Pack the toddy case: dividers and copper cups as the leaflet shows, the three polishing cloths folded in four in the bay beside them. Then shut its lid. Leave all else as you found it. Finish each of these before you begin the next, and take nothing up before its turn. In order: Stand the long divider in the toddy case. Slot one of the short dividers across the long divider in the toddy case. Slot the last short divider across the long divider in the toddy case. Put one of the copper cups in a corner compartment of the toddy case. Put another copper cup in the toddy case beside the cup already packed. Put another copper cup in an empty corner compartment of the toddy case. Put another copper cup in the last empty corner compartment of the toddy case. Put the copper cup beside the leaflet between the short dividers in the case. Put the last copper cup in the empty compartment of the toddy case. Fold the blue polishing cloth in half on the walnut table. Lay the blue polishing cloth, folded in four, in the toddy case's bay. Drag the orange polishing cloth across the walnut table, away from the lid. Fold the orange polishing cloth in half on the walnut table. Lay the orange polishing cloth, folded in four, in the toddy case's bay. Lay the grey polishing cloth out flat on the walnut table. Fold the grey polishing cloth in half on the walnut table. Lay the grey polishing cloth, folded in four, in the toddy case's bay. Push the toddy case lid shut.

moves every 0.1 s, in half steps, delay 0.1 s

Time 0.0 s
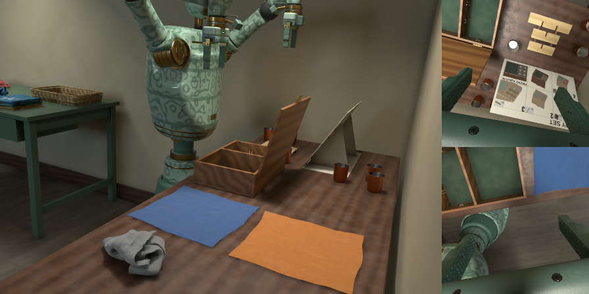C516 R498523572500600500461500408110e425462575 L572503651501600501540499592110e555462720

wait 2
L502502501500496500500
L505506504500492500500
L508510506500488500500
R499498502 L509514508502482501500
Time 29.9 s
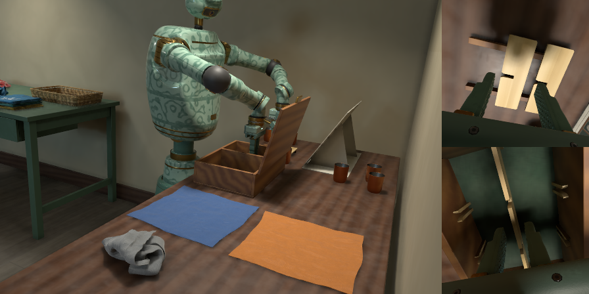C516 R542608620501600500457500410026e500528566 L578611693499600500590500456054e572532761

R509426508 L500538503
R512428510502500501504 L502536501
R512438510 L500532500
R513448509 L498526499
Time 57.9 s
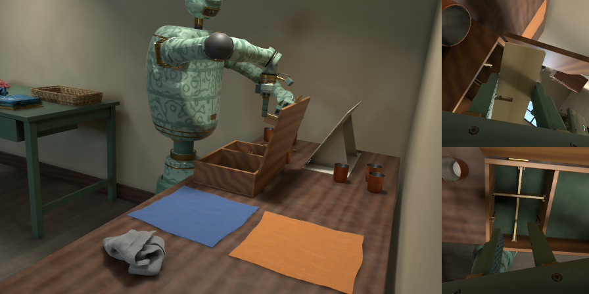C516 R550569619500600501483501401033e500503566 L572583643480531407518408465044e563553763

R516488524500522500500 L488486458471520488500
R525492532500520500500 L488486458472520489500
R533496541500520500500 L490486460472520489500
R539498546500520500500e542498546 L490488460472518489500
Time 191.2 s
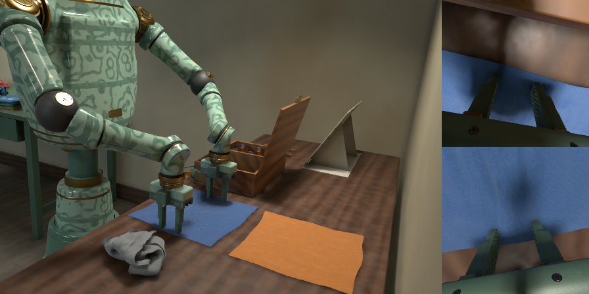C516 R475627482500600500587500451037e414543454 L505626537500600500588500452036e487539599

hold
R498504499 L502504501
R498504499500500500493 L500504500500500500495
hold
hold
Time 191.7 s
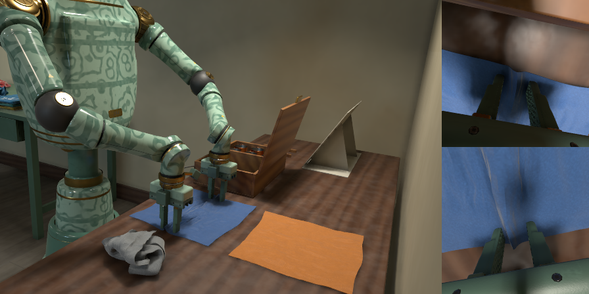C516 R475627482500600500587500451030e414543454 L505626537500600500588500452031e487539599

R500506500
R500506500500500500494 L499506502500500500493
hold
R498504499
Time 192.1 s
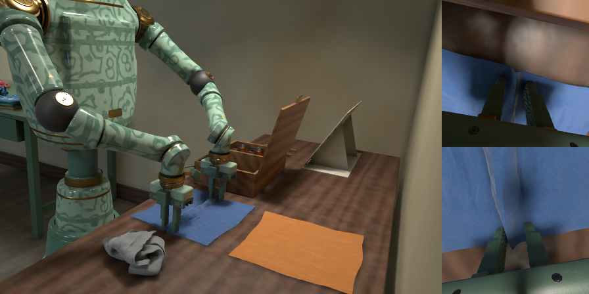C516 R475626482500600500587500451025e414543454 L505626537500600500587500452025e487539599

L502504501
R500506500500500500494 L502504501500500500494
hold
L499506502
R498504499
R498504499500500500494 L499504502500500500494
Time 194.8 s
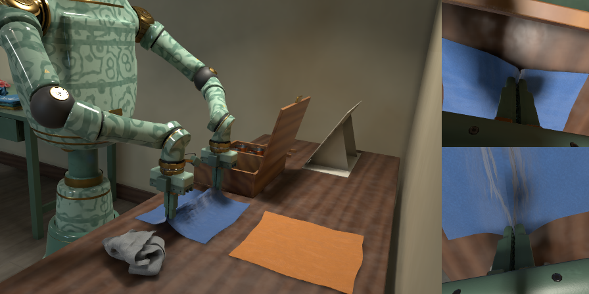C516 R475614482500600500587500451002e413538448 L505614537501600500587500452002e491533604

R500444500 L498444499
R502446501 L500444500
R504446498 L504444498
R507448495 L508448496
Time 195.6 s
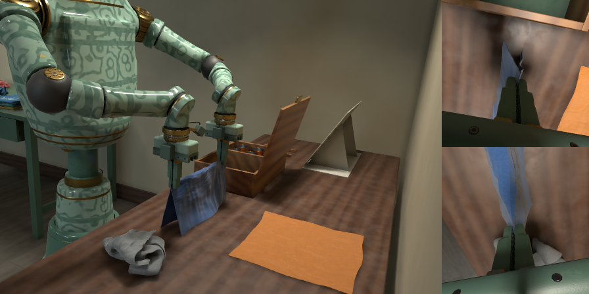C516 R478592480500600500587500451002e417527442 L509592535500600500588500452002e497523604

R527460486 L527462486
R523468488 L520468488
R516476490 L515476492
R511482493 L511482493
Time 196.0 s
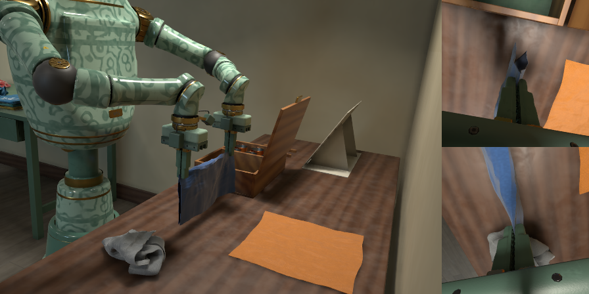C516 R484585477500600500587500451002e420523443 L514585532500600500588500452002e498519601

hold
hold
hold
hold
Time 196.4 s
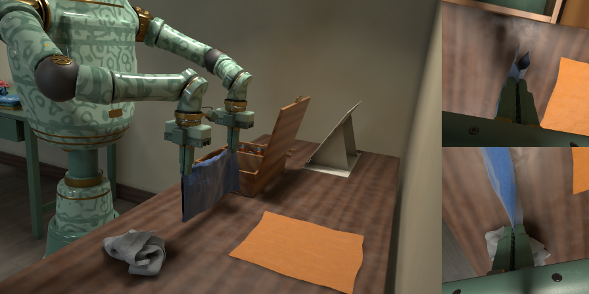C516 R485584477500600500587500451002e420523443 L515583531500600500588500452002e498519601

hold
hold
hold
hold
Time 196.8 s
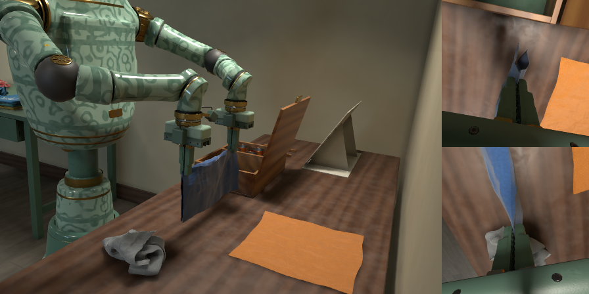C516 R485584477500600500587500451002e420523443 L515583531500600500588500452002e498519601

hold
hold
hold
hold
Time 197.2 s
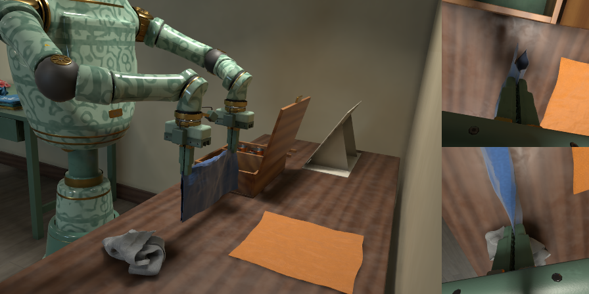C516 R485584477500600500587500451002e420523443 L515583531500600500588500452002e498519601

hold
hold
hold
hold
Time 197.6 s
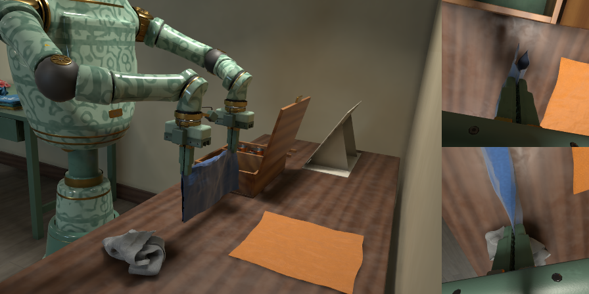C516 R485584477500600500587500451002e420523443 L515583531500600500588500452002e498519601

hold
hold
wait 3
R504502495 L504500495
R508504491 L509502489
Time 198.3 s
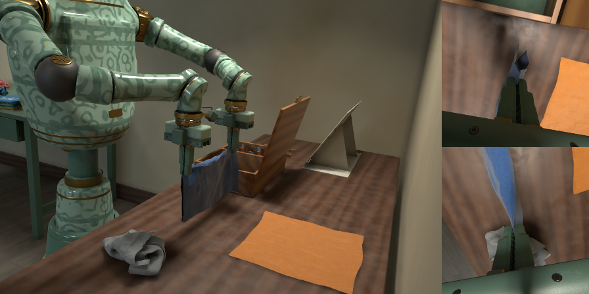C516 R485584477500600500587500451002e421523443 L515584531500600500588500452002e498519601

R514506483 L514506483
R518508479 L518508479
R521510478 L519510477
R518512479 L518514479
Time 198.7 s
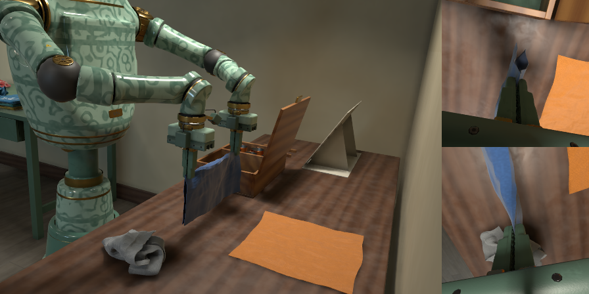C516 R488585473499600500587500451002e422523444 L518585528500600501588500452002e498519595

R508518488501500498500 L508520488
R494524498 L496524499498500499500
R484528507 L484526507
R478528510498500499500 L478528510498500499500
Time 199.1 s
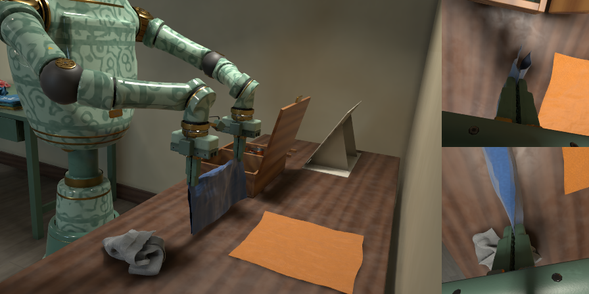C516 R489590471500600500587500451002e421526445 L519589526500600500588500452002e496522594

R476530513497500497500 L476530513497500497500
R473528514497500495500 L474528515497500495500
R471526515497500495500 L473526516497500495500
R471526515498500493500 L471526515497500495500
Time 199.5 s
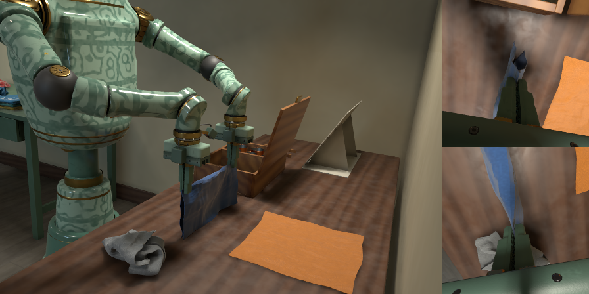C516 R484596474503600498587497451002e417529444 L514596528503600498587496452002e495526599

R473528514497500495500 L473526514495500493500
R473526514495500493500 L474526515496500492500
R473526514495500493500 L474526515498500493500
R471526515498500493500 L473526516498500493500
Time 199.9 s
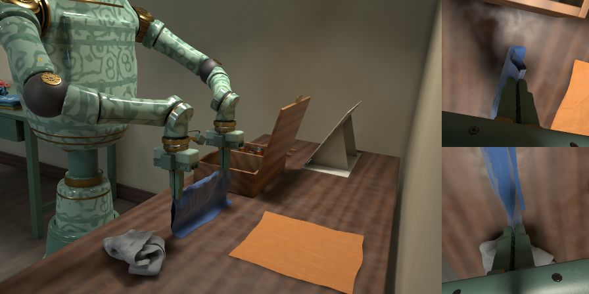C516 R478601477508600495587491451002e412533443 L509601531508600495587491452002e493529604

R471526515497500495500 L473526514495500493500
R473526514495498493500 L473526514495500493500
R473526514495498493500 L474526515495500493500
R473526514496500492500 L474526515498500493500
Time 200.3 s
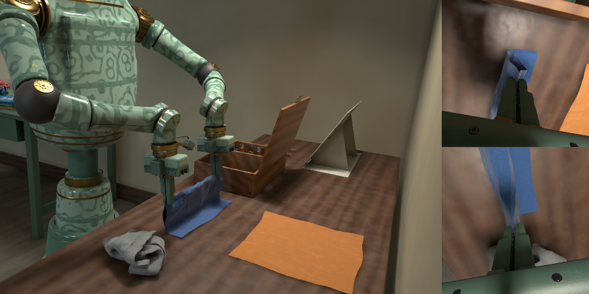C516 R473607480512599493587486452002e407537442 L503607534512599493587486452002e491533608

R474526515496500492500 L473526514498500493500
R473526514497500495500 L473526514496500492500
R473526514497500495500 L474526515495500493500
R473526514495500493500 L473526516495500493500
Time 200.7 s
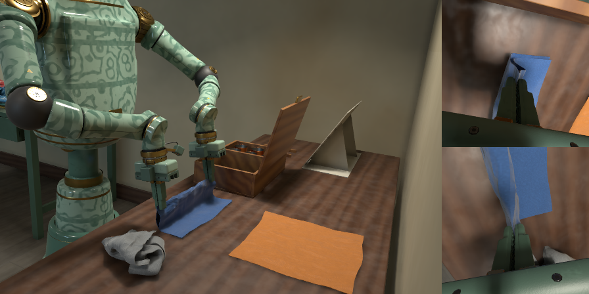C516 R467612483517598491586481453002e403540443 L498612537517598490586480452002e488536612

R473526514495500493500 L473526516498500493500
R473526514496500492500 L473526514496500492500
R474526515496500492500 L474526515496500492500
R474526515495500493500 L473526516497500495500
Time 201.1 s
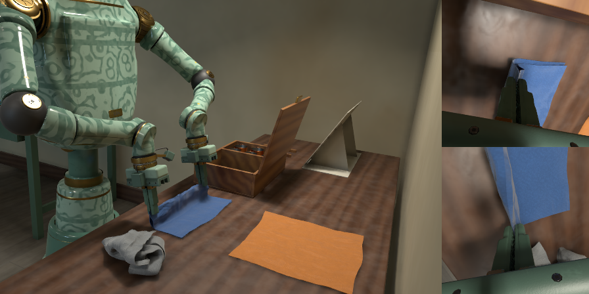C516 R462618486522597488585475453002e399544444 L492618540522597487585475453002e485540615

R471524515497500495500 L473524516497500495500
R471522515498500496500 L471520515497500495500e488510511
R473516514 L473514514
R474510512498500499500 L476510513
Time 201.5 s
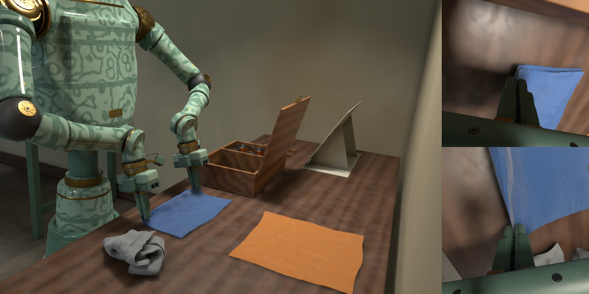C516 R456623489525596486584471454002e395547446 L487622543526596485583470454002e482542618

R481506510 L482506511
R486504507 L488504508
R492502504 L493502505
hold
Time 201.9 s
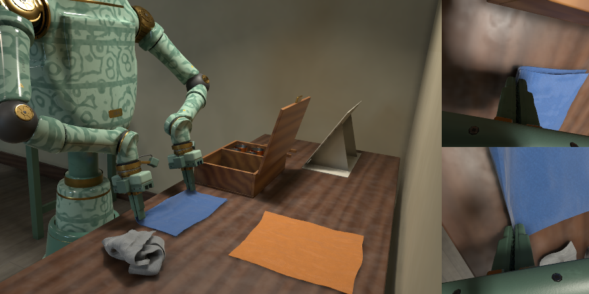C516 R453624491526596486584471454002e393548446 L483624545526595485583470454002e481543619

hold
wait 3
R501498498
hold
hold
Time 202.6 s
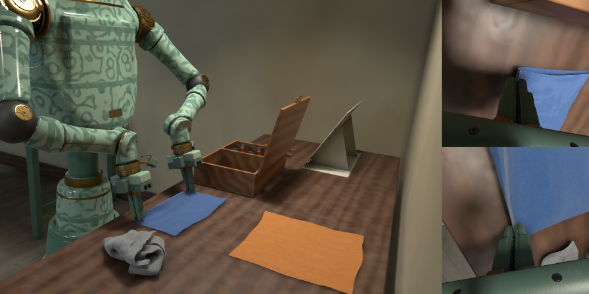C516 R453624491526596486584471454002e393548446 L483624545526596485584470454002e481543619

hold
R500500500500500500522 L499500502500500500522
hold
hold
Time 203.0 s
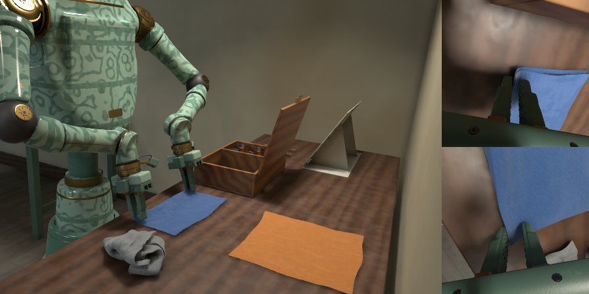C516 R453624491526596486584471454024e393548446 L483624546526596485584470454024e481543619

hold
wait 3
R496492502 L496484502
R495486503 L492468504500498500500
R493478502 L487456502500494500500
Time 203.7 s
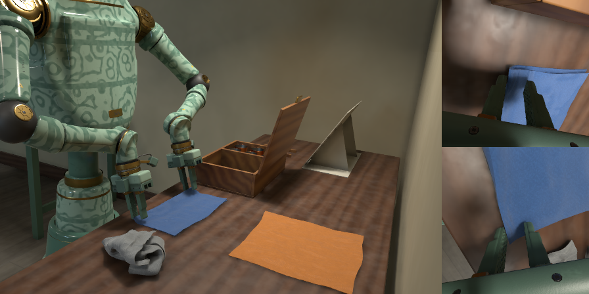C516 R452623491526596486584471454024e393548446 L482621546526596485584470454024e481542621

R492472504 L487456500500490503503
R493468502 L489464491499480504500
R496468499503500500505 L493476484499470507500
R501470493507498501500 L494482479499466507500
